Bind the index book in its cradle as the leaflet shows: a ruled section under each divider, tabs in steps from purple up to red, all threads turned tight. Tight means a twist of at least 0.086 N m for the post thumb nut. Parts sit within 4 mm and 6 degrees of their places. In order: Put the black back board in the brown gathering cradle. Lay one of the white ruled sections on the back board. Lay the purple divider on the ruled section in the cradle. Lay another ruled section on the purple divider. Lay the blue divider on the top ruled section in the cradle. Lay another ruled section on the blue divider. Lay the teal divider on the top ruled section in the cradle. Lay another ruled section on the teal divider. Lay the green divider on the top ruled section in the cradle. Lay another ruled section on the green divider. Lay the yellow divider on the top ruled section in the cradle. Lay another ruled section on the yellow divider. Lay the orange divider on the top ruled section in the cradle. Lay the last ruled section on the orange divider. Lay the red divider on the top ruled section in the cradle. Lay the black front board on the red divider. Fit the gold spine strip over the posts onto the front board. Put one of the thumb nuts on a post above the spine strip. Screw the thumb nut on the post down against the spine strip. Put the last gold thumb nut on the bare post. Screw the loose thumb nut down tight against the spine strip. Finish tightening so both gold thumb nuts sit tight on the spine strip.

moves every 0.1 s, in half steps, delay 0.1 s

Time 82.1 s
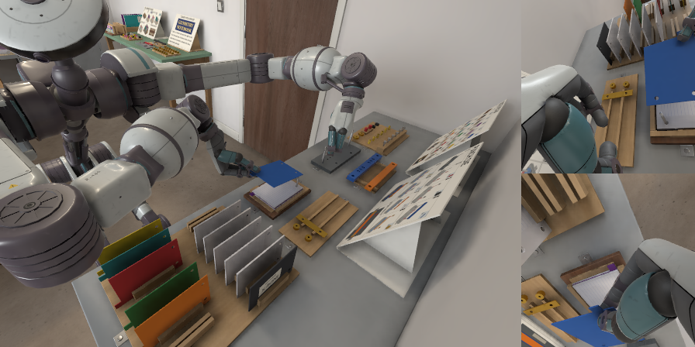C538 R501616406596519480484597519000t521548653i525563655m509556579e427576309 L562604421500600500530500595012t524465633i526419635m508446593e503572527

hold
R504504502
R506508505
R510512510500500497500t504518494i503484494
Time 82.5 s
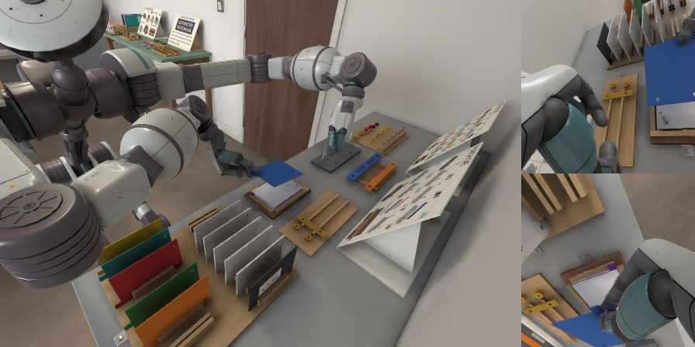C538 R501617407596519481484597519000t521548653i525563655m509556579e427576310 L562604421500600500530500595012t524465633i526419635m508446593e503572527

R512516514502502496500
R511518512
R509516509
R503514505
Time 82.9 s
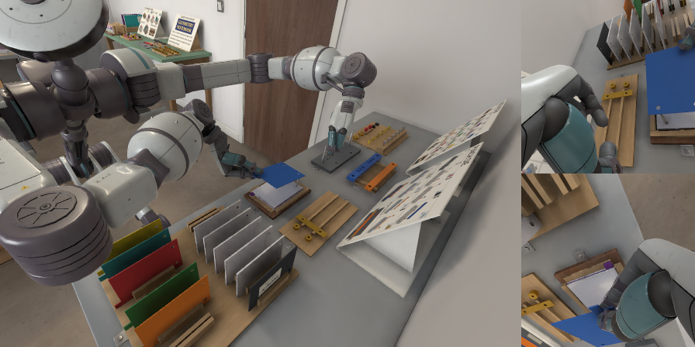C538 R504620409596518480486597520000t522548653i526564655m509556579e429579312 L562604421500600500530500595012t524465633i526419635m508446593e503572527

R501516502
R500518500e499504498
R499520498
R500518500
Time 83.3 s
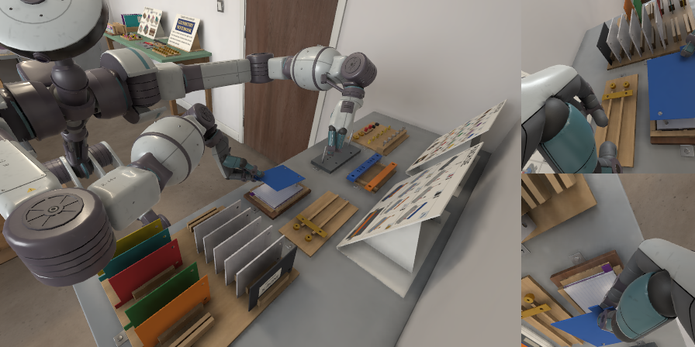C538 R504623410596518480486597520000t522548653i526564655m509556579e429581312 L562604421500600500530500595012t524465633i526419635m508446593e503572527

R500518500
R500514500
R499510498
hold
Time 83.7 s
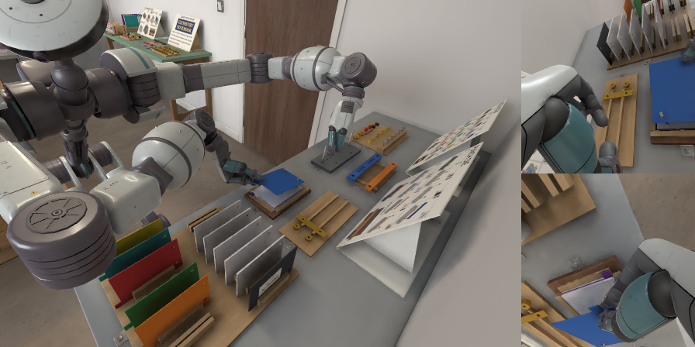C538 R504627410596518480486597520000t522548653i526564655m509556579e429583313 L562604421500600500530500595012t524465633i526419635m508446593e503572527

hold
hold
R500506503498500501500
R500514503498500504500
R501516502496500505500
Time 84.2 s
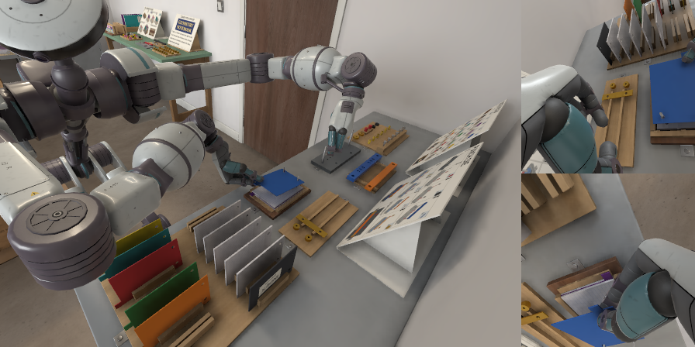C538 R504628410596518480486597520000t522548653i526564655m509556579e429583313 L562604421500600500530500595012t524465633i526419635m508446593e503572527

R501516502495500506500t503513495i501487495
R500510500t501504499i500495499
R500504497t500499500i500501500
hold
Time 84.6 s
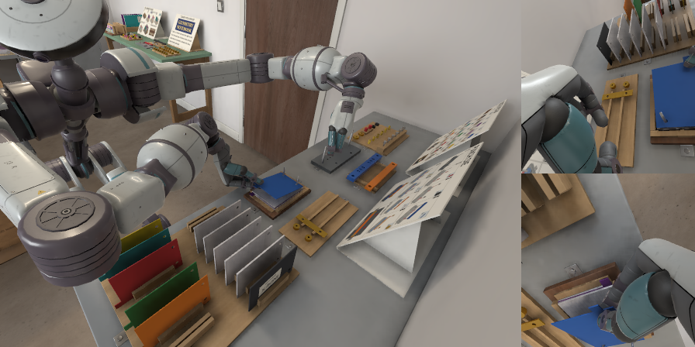C538 R504631410596521479482597517000t521547653i525565655m509556579e430584314 L562604421500600500530500595012t524465633i526419635m508446593e503572527

R500500497
R500500497501500504500t500499500i500501500
R500498497503500510500t501497500i500502500e501490502
R502496496504502517500t500492500i499508500m500499504
